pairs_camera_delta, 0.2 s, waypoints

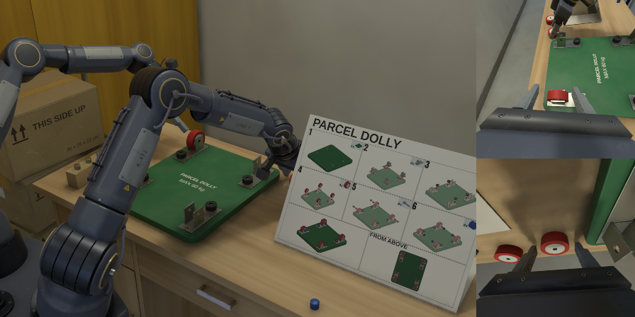R 160 46 1459, 35 53 77, -77 -31 56, 76. L -124 -104 1559, 66 75 4, -59 55 -59, 66. Base. Camera 1550, -2 -87 -50

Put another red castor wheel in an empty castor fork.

R: position x=+1 y=+6 z=+3 | L: position x=+0 y=+0 z=+0 | base forward=+0 left=+0 turn_left=+0.0
